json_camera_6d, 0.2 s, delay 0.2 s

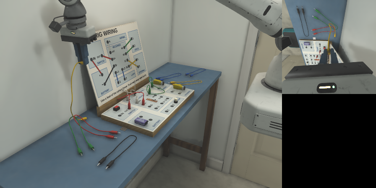R -202 -117 833, 5 84 53, -91 -18 37, 11. Base. Camera 1346, 0 -90 -43
{"arm": {"position": [-0.202, -0.117, 0.833], "rotation": [-0.405, 0.505, -0.762, -0.913, -0.178, 0.367], "gripper": 0.011}, "base": [0.000, 0.000, 0.000]}

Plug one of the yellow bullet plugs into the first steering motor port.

{"arm": {"position": [-0.200, -0.209, 0.777], "rotation": [-0.408, 0.333, -0.850, -0.913, -0.177, 0.368], "gripper": 0.000}, "base": [0.000, 0.000, 0.000]}
